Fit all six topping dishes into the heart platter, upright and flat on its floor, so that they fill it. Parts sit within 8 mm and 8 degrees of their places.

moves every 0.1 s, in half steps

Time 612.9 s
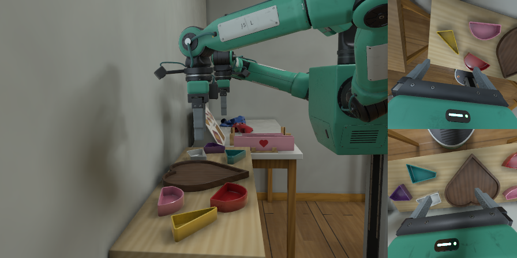C509 R530538576500600500492500400110e558492664 L505537448500600500506500600110e590466413

R501498502 L503498503
B500504500
B499513499
B497525497
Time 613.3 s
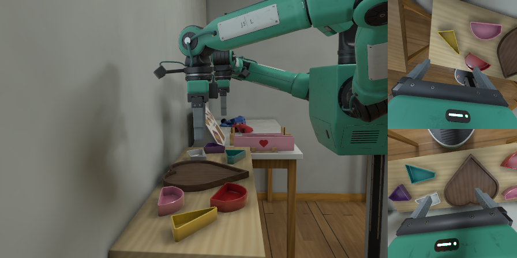C509 R530538575501600499492499400110e558492661 L505537447500600500507500600110e590466410

R504498493 L502500492 B496537496
B495547496
R502498492 B495554495
B495559494
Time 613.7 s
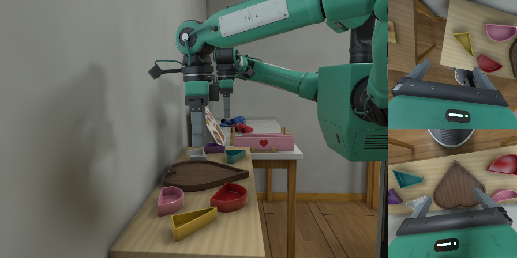C509 R531538553500600500491500400110e560492643 L504537425500600500508500600110e589466391

B494562494
B494562494
B495558495
B495552496
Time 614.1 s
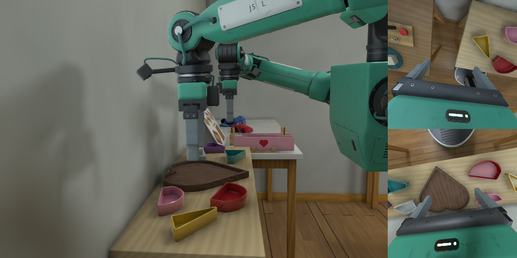C509 R532538527500600500489500401110e562492617 L503537400500600501510499600110e586466365

B495544496
B497534496
B498522498
B499510499
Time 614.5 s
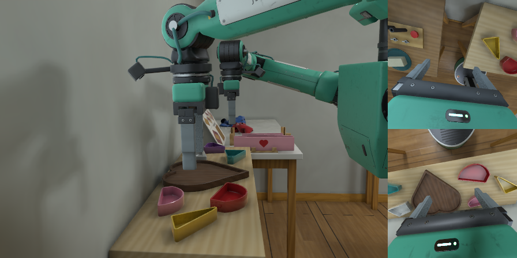C509 R532538516501600500488500401110e564493603 L502537388500600501511499599110e585466351

hold
hold
hold
hold
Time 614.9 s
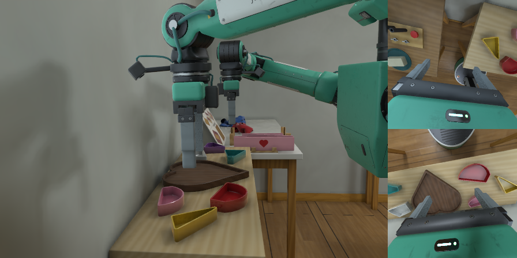C509 R532538516501600500488500401110e564492602 L502537389500600500511500599110e585466350

R496502486500522500460
R490508478500550500460
R485520468500572500460 L503496505
R481534461499588502460e479492460
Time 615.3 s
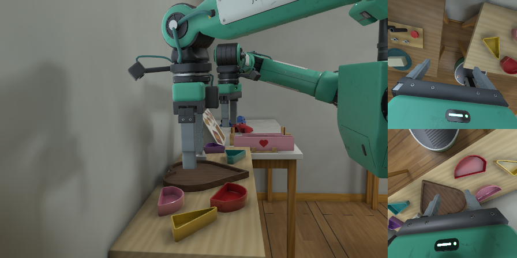C509 R529542510501600500448500415052e561492598 L502537389500600500511500599110e585466350

R480550456499596502462e476496455
R479560454499598502500 L502498501
R478574456499598502500
R478588456499598502500
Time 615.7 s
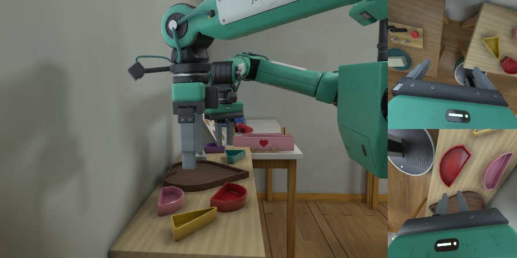C509 R523557500500600500404501474024e555492587 L502537389500600500511500599110e585466350

R480600456499596502500
R481604459499592502500e470540449
R485586468498570501500e477532458
R490560478498546501500e485526473
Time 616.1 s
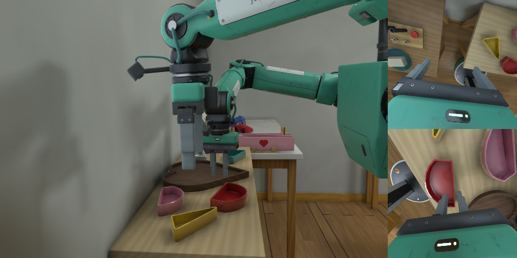C509 R519578492501600500406500533024e549500577 L501537389500600500511500599110e585466350

R499528491499524502500
R502506499
hold
hold
hold
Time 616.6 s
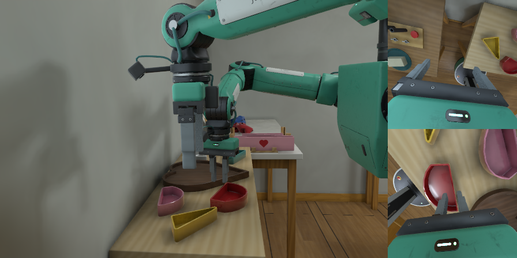C509 R519580491500600500408500539024e548501575 L502537389500600500511500599110e585466350

hold
hold
R503496503
hold
R503498503
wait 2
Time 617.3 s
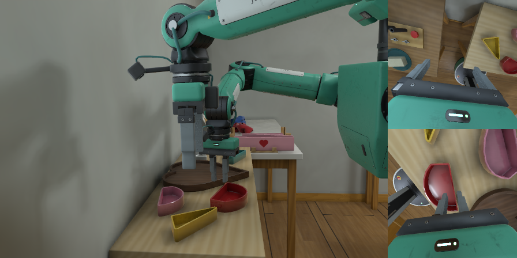C509 R519580491500600500408500539024e548501575 L502537389500600500511500599110e585466350

R499518502
R497536503
R498542501498500499500
R500540500
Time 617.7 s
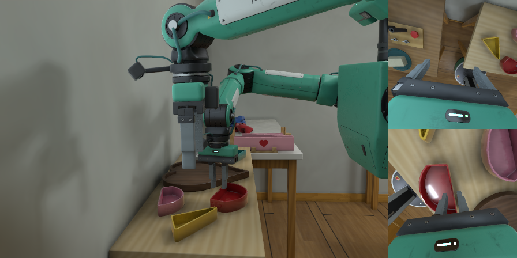C509 R518586491500600500408500539024e547505575 L501537389500600500511500599110e585466350

R502530501
R503518503
R501508502
hold
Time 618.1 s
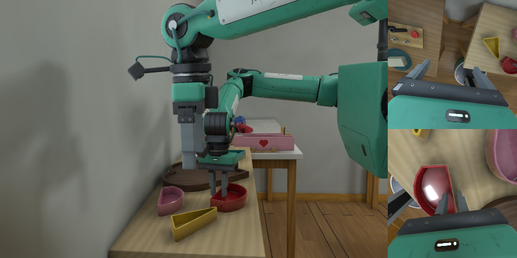C509 R518591491500600500408500539024e547508574 L502537389500600500511500599110e585466350

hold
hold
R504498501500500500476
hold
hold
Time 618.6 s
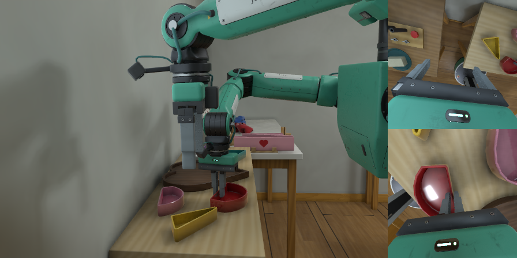C509 R518592491500600500408500539004e547508574 L502537389500600500511500599110e585466350

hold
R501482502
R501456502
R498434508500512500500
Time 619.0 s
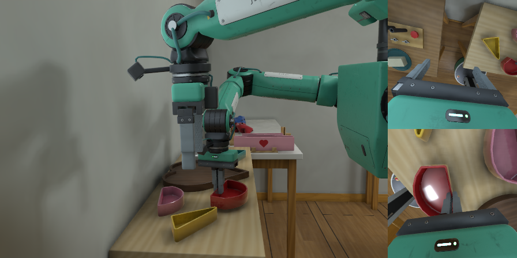C509 R518587491500600500408500539005e547506575 L501537389500600500511500599110e585466350

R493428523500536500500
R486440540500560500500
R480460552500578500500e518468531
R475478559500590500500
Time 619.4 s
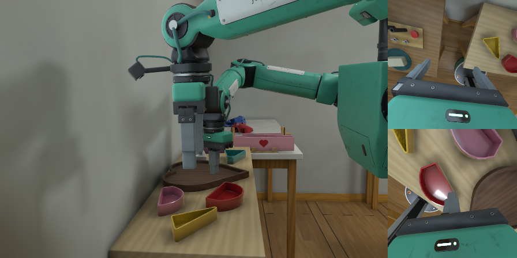C509 R515575499500600500432500574000e551498581 L502537389500600500511500599110e585466350

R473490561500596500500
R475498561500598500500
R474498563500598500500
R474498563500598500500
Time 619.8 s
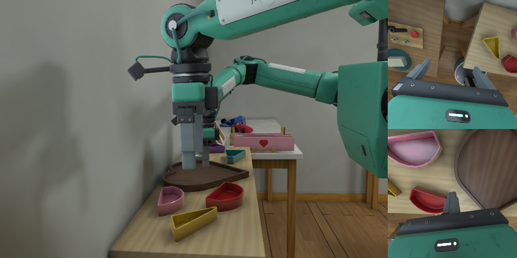C509 R508574512500600500501500600000e555496589 L501537389500600500511500599110e585466350

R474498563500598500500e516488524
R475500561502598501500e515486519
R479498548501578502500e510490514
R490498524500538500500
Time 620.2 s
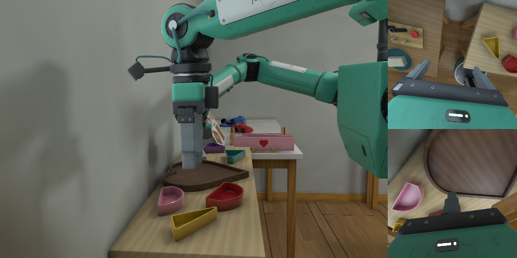C509 R503574525500600500565500576000e558493594 L502537389500600500511500599110e585466350

hold
hold
R508498488500478500524
R515500473500452500500
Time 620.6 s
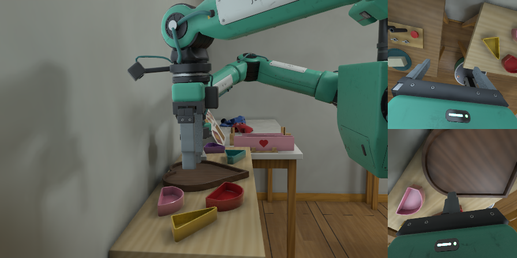C509 R503574524501600500563500578004e558493594 L502537389500600500511500599110e585466350

R521502458500428500500
R527504447500412500500
R528504444499406502500
R528508444499404502500e481512467
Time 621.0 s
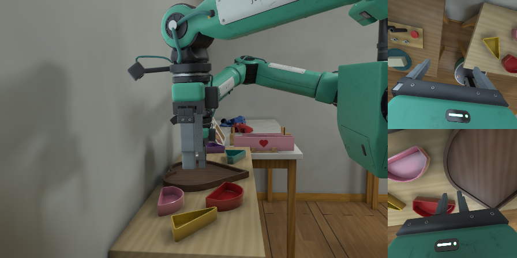C509 R508575513500600500505500600024e555496589 L501537389500600500511500599110e585466350

R528510444500404500500
R528510444500404500500
R528512444500404500500
R527514447500408500500
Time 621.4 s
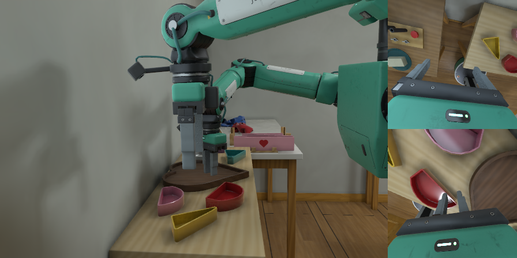C509 R513578500500600500436500577024e551499581 L502537389500600500511500599110e585466350

R521512458498428499500
R517508472498450499500
R508502488500474500500
hold
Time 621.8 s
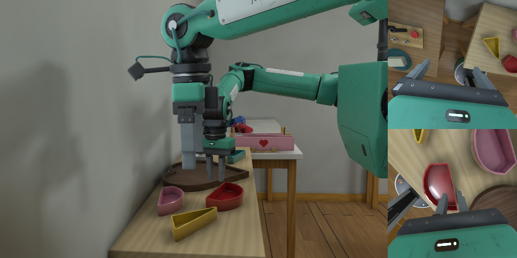C509 R516580493500600500411500545024e548502577 L502537389500600500511500599110e585466350

R502498501
hold
R502502501
R502516501
R499530502500498500500
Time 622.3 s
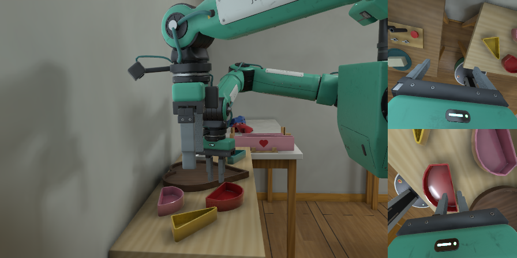C509 R516581493500600500411500545024e548503576 L502537389500600500511500599110e585466350

R499538502e495518494
R501538502
R502528501
R502518501
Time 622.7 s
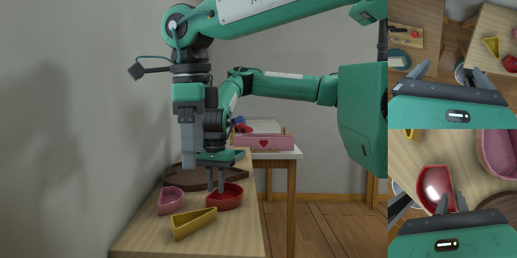C509 R516590493500600500410500544024e547507575 L501537389500600500511500599110e585466350

R501508502
R501502502
hold
hold
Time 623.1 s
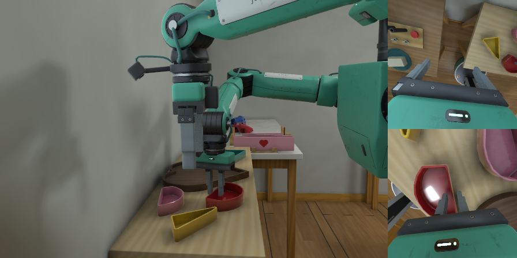C509 R516591493500600500410500544024e547508575 L502537389500600500511500599110e585466350

R502498501499500502476
hold
hold
hold
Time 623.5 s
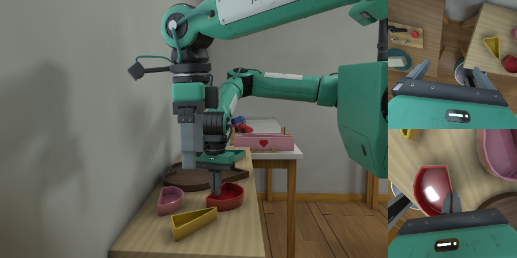C509 R516591493500600500410500544004e547508575 L502537389500600500511500599110e585466350

R503492503
R503468503
R501442504500504500500
R497430516499522498500
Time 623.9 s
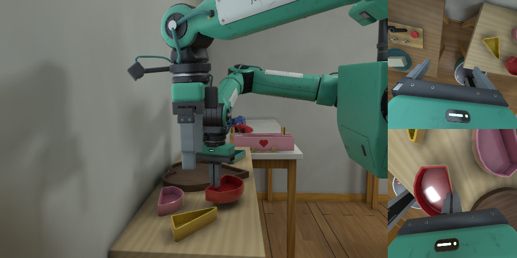C509 R516583494500600500412500547004e548504576 L501537389500600500511500599110e585466350

R491432529498546499500
R485448543500568500500
R480466552500584500500e516472528
R478484558498592499500e516478528
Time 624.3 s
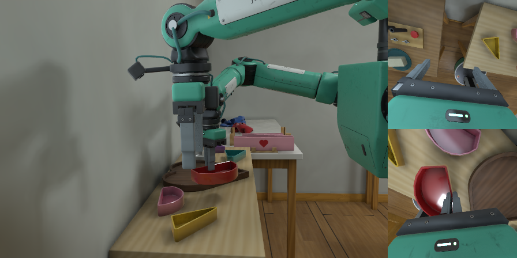C509 R511573503500600500451500587004e552497583 L501537389500600500511500599110e585466350

R477494560498594499500
R477498560500594500500
R475496559500596500500
R475496559500596500500
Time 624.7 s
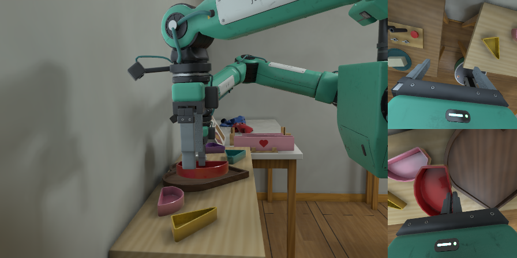C509 R506574517500600500523500597004e556495590 L502537389500600500511500599110e585466350

R477496560500594500500
R477496560500594500500e514490521
R475498559500596500500e514488517
R478500558499596502500e512492516
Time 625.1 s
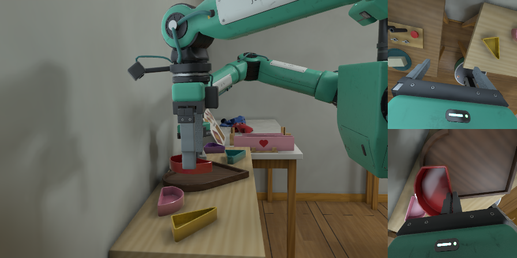C509 R500574530500600500582500557004e559492595 L502537389500600500511500599110e585466350

R479504556499592502500e510498516
R482508545498570499500e505502510
R491512531500546500500e501506504
R498506514499524502500
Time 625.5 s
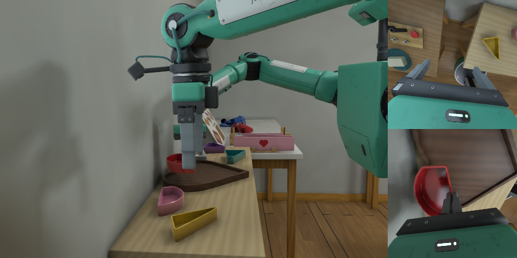C509 R497576538500600500599500513004e561492598 L501537389500600500511500599110e585466350

R501500502499506502500
R502496501
hold
hold
R500502500
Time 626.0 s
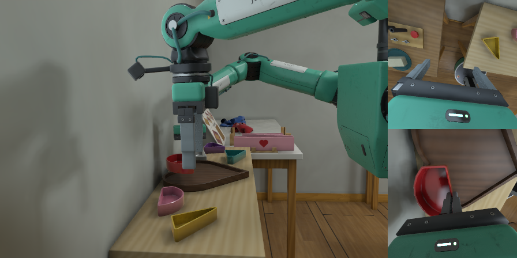C509 R496576538500600500599500512004e561492598 L502537389500600500511500599110e585466350

R499508502500498500500
R499518502
R500526500
R502532501
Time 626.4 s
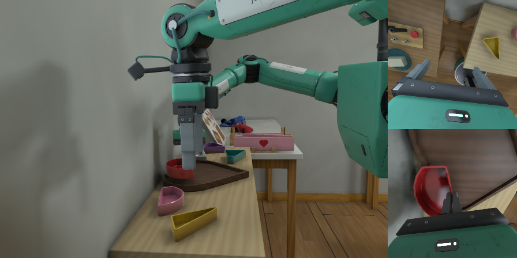C509 R496581538500600500599500513004e560495598 L501537389500600500511500599110e585466350

R504532501
R502526501
R502518501
R502508501499500502500
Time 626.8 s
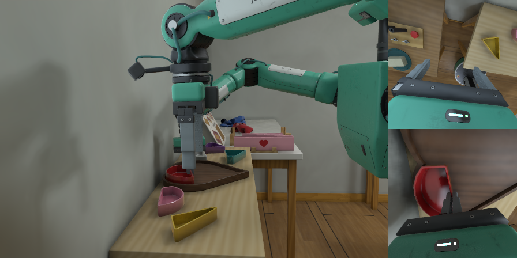C509 R496588538500600500599500513004e559498597 L501537389500600500511500599110e585466350

hold
hold
R503498503500500500520
hold
hold
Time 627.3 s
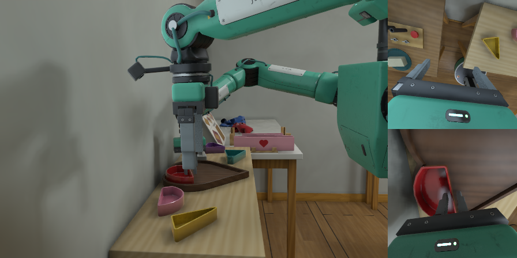C509 R496588538500600500599500513024e559498597 L502537389500600500511500599110e585466350

R502498501
R502484501
R502460501
R499448489
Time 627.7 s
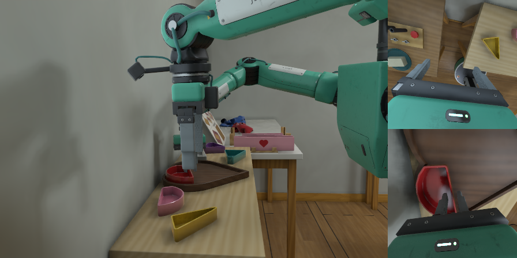C509 R496584538500600500599500513024e559496598 L501537389500600500511500599110e585466350

R495452467500502500500
R487466440500504500500
R478480414500506500500
R472490401499506502500e460500412
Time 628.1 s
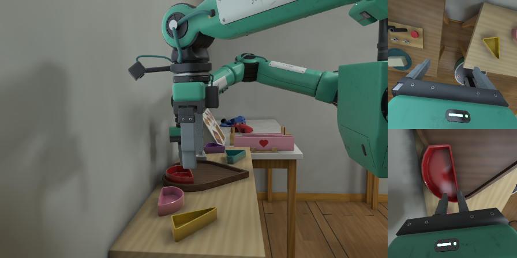C509 R493576528500600499599500511024e555493588 L502537389500600500511500599110e585466350

R471496397500508508500
R470498399500508513500
R470498401499506516500
R465500401499506518500
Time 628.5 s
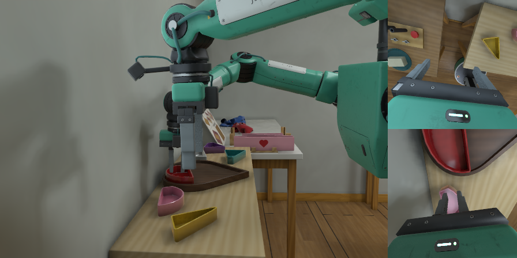C509 R485576502492600500600508505024e548493569 L502537389500600500511500599110e585466350

R461506402497506518500
R461512417498504514500
R465518445
R475514473
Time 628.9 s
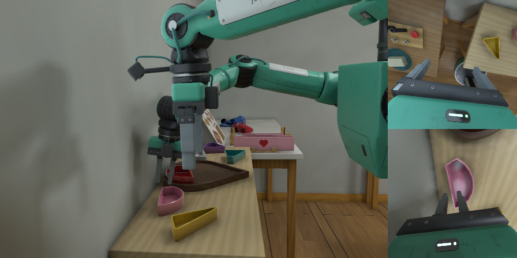C509 R476578484483599500599517501024e545498551 L501537389500600500511500599110e585466350

hold
R499498502
hold
hold
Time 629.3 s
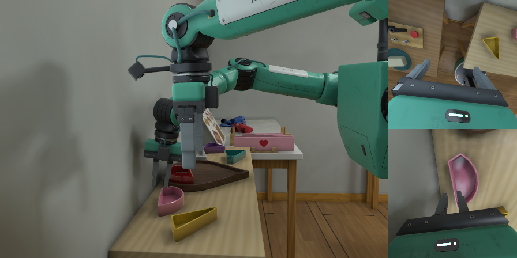C509 R474579483483598500598517501024e544500549 L502537389500600500511500599110e585466350

R501516502
R499534504
R501540504
R501536502
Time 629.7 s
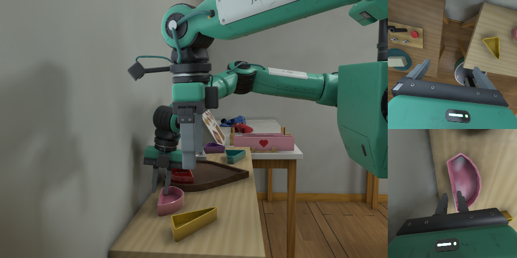C509 R474586484483599500599517502024e543503549 L501537389500600500511500599110e585466350

R501528502
R503520503
hold
R502500501
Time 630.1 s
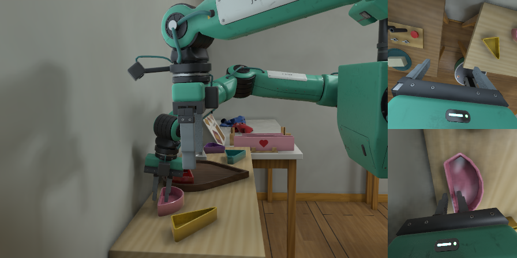C509 R474591484483598500598517502024e543506548 L502537389500600500511500599110e585466350

hold
R504498501
R504498501499500502476
hold
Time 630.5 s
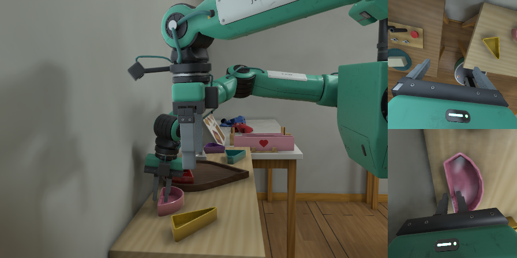C509 R474591484482598500598518502011e543506549 L502537389500600500511500599110e585466350

R501498502500500500500
hold
R501494502
R501466502
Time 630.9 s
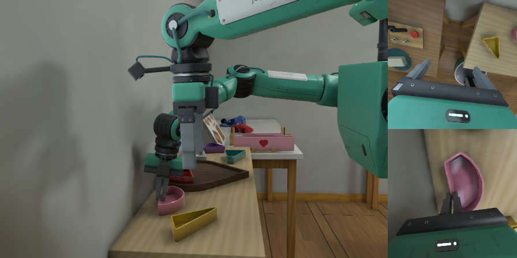C509 R474590484483599500599517502005e543506548 L502537389500600500511500599110e585466350

R502436507
R515420526500500500500
R533418548499494496500
R546438568500468492500
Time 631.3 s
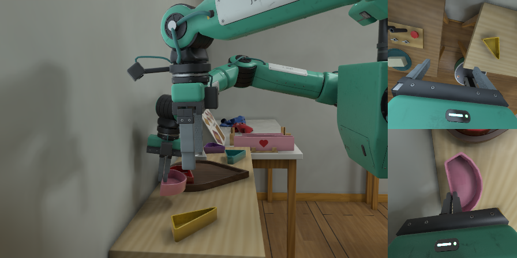C509 R477575489484599499599516503004e546496556 L501537389500600501511499599110e585466350

R552462583503438490500
R554482590504422489500
R552492591505414489500e524506591
R552496591507410492500e527506584
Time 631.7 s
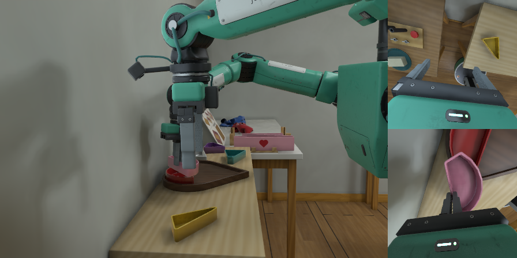C509 R488570507493600496583509555004e551493578 L501537389500600500511500599110e585466350

R549496592509410492500e528510578
R546498596509410492500e530510572
R542500595508410494500
R536498595507412498500
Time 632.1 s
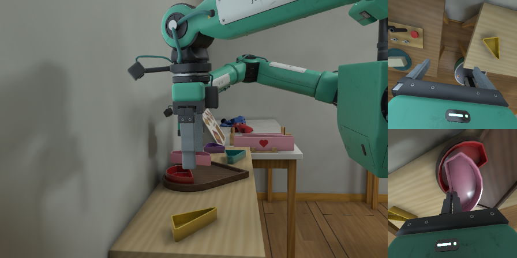C509 R498570527499600499528502596004e559494596 L502537389500600501511499599110e585466350

R531498595502412499500
R527496596501412498500
R521498596502412501500
R512498596502412501500e544514553
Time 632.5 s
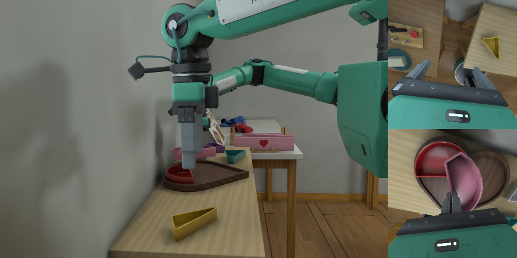C509 R504570548499600500462500592004e570498612 L502537389500600500511500599110e585466350

R502500597501412498500e540516546
R488506599500412500500e533520537
R477514595502416501500
R472522571502438501500
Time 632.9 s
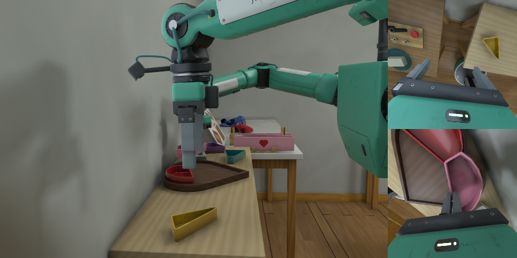C509 R502572570500600499413500549004e578502621 L502537389500600500511500599110e585466350

R473524540500464500500
R485516516502482501500
hold
R502496501499500502500
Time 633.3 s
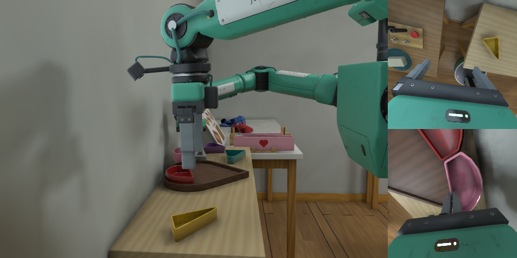C509 R498576575500600500406500533004e577505621 L501537389500600500511500599110e585466350

hold
R502498501
R501504498
R501510496
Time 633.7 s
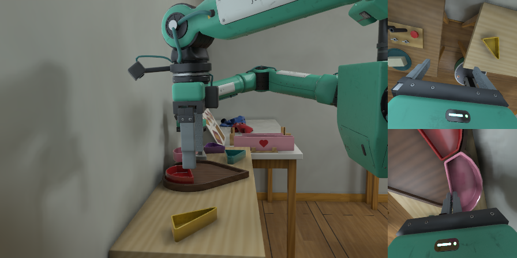C509 R498577575500600499406500533004e577506621 L502537389500600500511500599110e585466350

R501518496
R502526499
R502532501
R502532501
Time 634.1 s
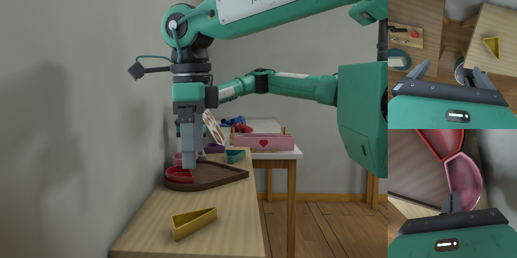C509 R498583575500600500406500533004e576508621 L502537389500600500511500599110e585466350

R502526501
R502518501
hold
hold
